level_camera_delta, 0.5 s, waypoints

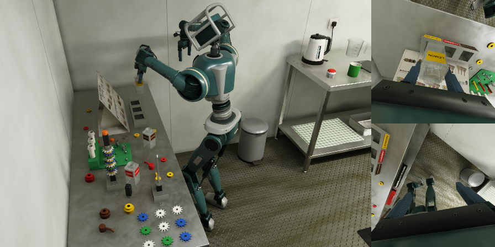R -6 805 2019, 0 100 0, 49 0 87, 110. L -314 919 1902, -25 97 -7, 28 0 -96, 56. Base. Camera 1157, 0 56 83, 100 0 0

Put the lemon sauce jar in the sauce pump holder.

R500500500 L459584503500501500492
